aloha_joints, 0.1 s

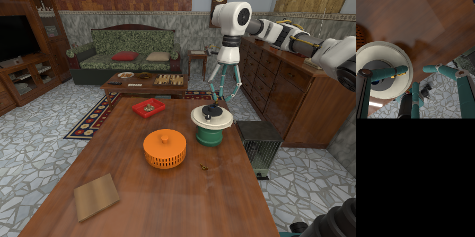R joints 137 85 -115 115 -81 102 7, 397 -383 163, 1 0 -100, -92 -40 0, 37, tips 0 -26 199, 22 12 199, -21 12 199. Torso joints 257. Base. Camera 549 248 470, 4 -83 -56, -100 -5 0
[2.396, 1.481, -2.000, 2.014, -1.410, 1.788, 0.126, 0.21, 0.000, -0.026, 0.199, 0.022, 0.012, 0.199, -0.021, 0.012, 0.199, 0.257, 0.000, 0.000, 0.000]

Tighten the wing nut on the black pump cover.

[2.397, 1.502, -1.986, 2.068, -1.400, 1.801, 0.171, 0.21, 0.000, -0.025, 0.199, 0.022, 0.012, 0.199, -0.021, 0.012, 0.199, 0.257, 0.000, 0.000, 0.000]
